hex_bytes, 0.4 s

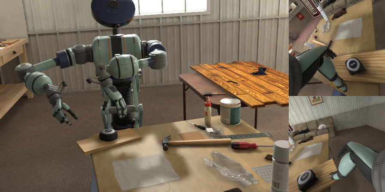R -387 578 1526, 69 71 -15, -20 -1 -98, 40, tips 15 9 124, 16 84 125, 6 43 74, -10 41 66. L -194 567 1579, -14 99 10, -80 -17 57, 96, tips 15 12 123, 21 -106 124, 4 -106 125, -13 -107 122. Camera 1411, -2 30 95, 100 6 0

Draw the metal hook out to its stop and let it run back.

8008027F780080080096C80080080080080080080080080080080080079182F7A2800800800000800800800800800800800800800800800800
